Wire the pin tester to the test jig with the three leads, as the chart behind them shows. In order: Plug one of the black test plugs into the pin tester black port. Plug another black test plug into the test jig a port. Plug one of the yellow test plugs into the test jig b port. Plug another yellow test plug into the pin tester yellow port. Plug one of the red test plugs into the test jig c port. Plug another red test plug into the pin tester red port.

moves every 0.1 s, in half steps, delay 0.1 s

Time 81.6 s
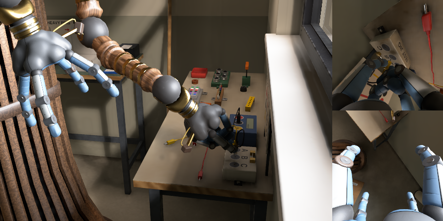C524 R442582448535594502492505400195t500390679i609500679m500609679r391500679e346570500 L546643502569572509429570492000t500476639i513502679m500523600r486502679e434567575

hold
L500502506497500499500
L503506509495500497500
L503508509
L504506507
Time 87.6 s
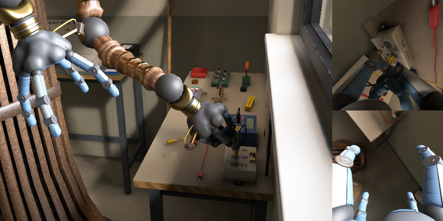C524 R442582448535594502492505400195t500390679i609500679m500609679r391500679e346570500 L548642503570571508430570490000t500475638i509499678m500523599r490499678e434567576

L497524503
L497528503t500491484i489506493r511506493
L499530504t500491483i484512490r516512489
L500534506i484512489r517512489
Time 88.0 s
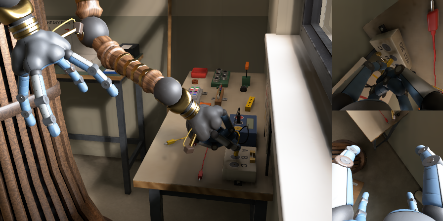C524 R441582448535594502492505400195t500390679i609500679m500609679r391500679e346570500 L548644503571570508430571489000t500475639i510493677m500524598r491491677e434567575

L501538508r516512490
L501540510r515513491
Lt500491484i486512492r514513493
hold
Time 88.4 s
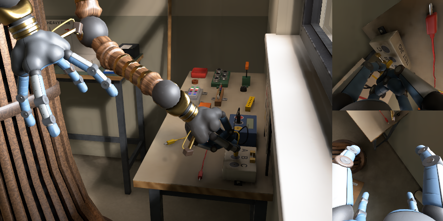C524 R441582448535594502492505400195t500390679i609500679m500609679r391500679e346570500 L547646502571570508431572489000t500475638i509490675m500523599r490487675e435567574

hold
L504534511
L503538514
L503540514
hold
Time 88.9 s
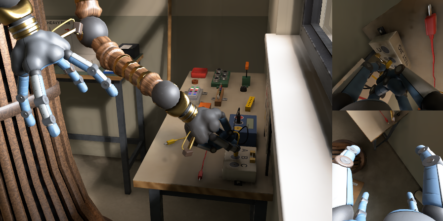C524 R441582448535594502492505400195t500390679i609500679m500609679r391500679e346570500 L547646502572569507431572489000t500475639i509488675m500524598r490485675e434567574

L504538513
hold
hold
Li508500501r492500501
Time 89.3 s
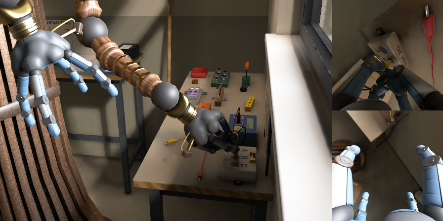C524 R441582448535594502492505400195t500390679i609500679m500609679r391500679e346570500 L546647503572569507431572489000t500475639i509489675m500523598r490486676e434567575

Lt500491483
Li508501501r492501501
Li508508501r492508501
L504506505t500491484i508509501r492507501
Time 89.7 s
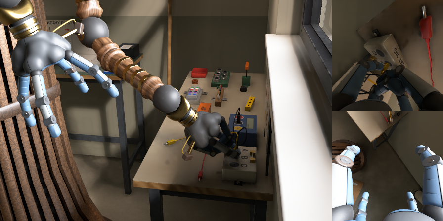C524 R442583448535594502492505400195t500390679i609500679m500609679r391500679e346570500 L547651503570571508430571490000t500475638i517488675m500523598r483486676e435567574

L497496505i508506500r493501500
Li507504503r496504502
Li502503503r499506502
Lt500491483i498504502r501508502
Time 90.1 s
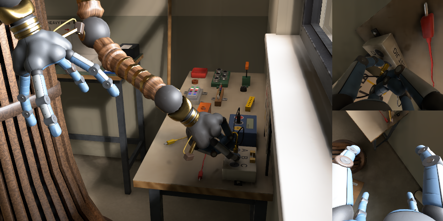C524 R442582448535594502492505400195t500390679i609500679m500609679r391500679e346570500 L547651504570571508430570489000t500475639i525495676m500524598r477491676e435567574

Li497504502r501506502
Li497504501r501504501
Li497505502r501505502
Li498507501r502507501
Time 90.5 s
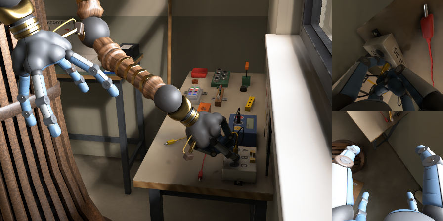C524 R442582448535594502492505400195t500390679i609500679m500609679r391500679e346570500 L547651504570571508430570489000t500475639i522498679m500524597r477497678e435567574

Li499508501r502509501
Li500508500m500500510r502510500e509500503
Li501508499r502511499
Li502507498r502511498e513500506
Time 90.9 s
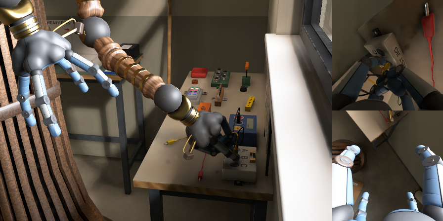C524 R441582448535594502492505400195t500390679i609500679m500609679r391500679e346570500 L548650504570571508430571489000t500475638i522500680m500524598r478499680e436567575

hold
Le511500507
hold
Le511498507
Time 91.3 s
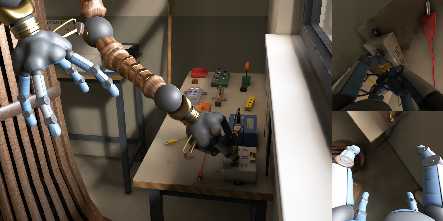C524 R442582448535594502492505400195t500390679i609500679m500609679r391500679e346570500 L548650504570571508430571489000t500475638i522502678m500524597r479501678e438567576

hold
Le513500506
L494510502
Le511500507
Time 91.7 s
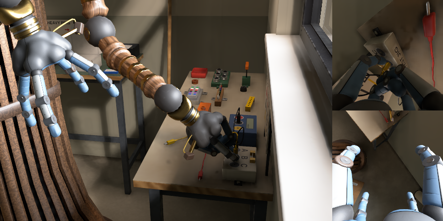C524 R442582448535594502492505400195t500390679i609500679m500609679r391500679e346570500 L548650504570571508430571489000t500475638i522503677m500524597r479501678e440567578

hold
Le511498507
hold
Li500495502r498498501e513498506
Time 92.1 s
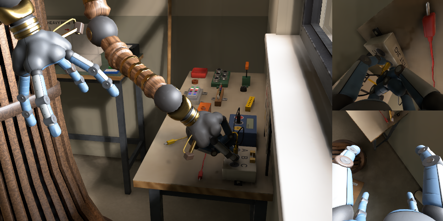C524 R442582448535594502492505400195t500390679i609500679m500609679r391500679e346570500 L548650504570571508430571489000t500475638i522503677m500524597r480501678e441567579

Li499492502r496496501
Li498490501r494495501e513498506
Li499493501r493497502
Li500500501r492501503e515498506
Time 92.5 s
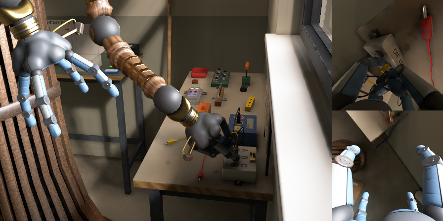C524 R442582448535594502492505400195t500390679i609500679m500609679r391500679e346570500 L547651504570571508430570490000t500475638i521494679m500524597r478495678e443567580

Li501505500r494506504
Li501506499r497512503e513498506
L496500501i502507499r500513502
Li502507499r503513501
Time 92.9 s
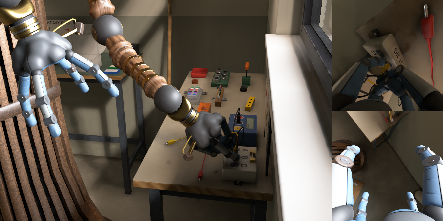C524 R442582448535594502492505400195t500390679i609500679m500609679r391500679e346570500 L548651504570571508430571490000t500475638i521497679m500524597r476496680e446567582

Li501503500r504513500
L499500503500500500500i501502501r505513498
Li501500501r505513495
Li500498501r500512498
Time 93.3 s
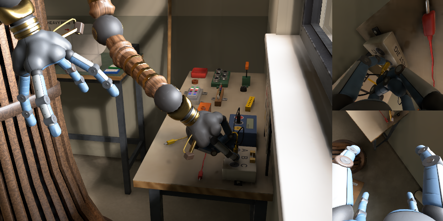C524 R442582448535594502492505400195t500390679i609500679m500609679r391500679e346570500 L548650504570570509430571490000t500475638i523501679m500524597r479500680e446567582

Li499498500r495509499
Lr492505501
L484496501497500505500r489501502
L445472506494500515500r488498504
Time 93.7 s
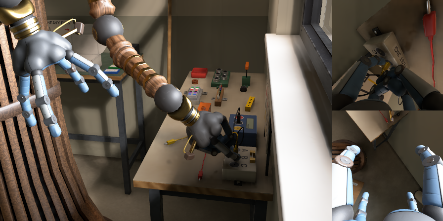C524 R442582448535594502492505400195t500390679i609500679m500609679r391500679e346570500 L548650504570571508430571490000t500475638i523499679m500524597r479503676e446567582

L410450509490502522500r490493505
L406446516488502527500r501495502
L429462534489500535500r507498499
L457478548487500542500r509501498
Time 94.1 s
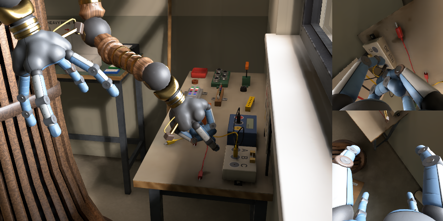C524 R441582448535594502492505400195t500390679i609500679m500609679r391500679e346570500 L530641506556583502418556486000t500475638i523499679m500524597r470498681e434570590

L476488554486502547500
L485496558489504548500i500501500r503501499
L490498558490504547500
L489498556493504549500
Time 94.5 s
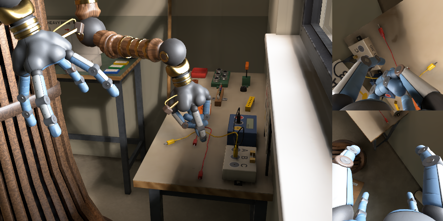C524 R442582448535594502492505400195t500390679i609500679m500609679r391500679e346570500 L523640518525596492404524484000t500475638i523500679m500524597r477499679e429570595

L489498554493506549500
L490500554495506548500
L490500554497504549500
L492500553500502551500
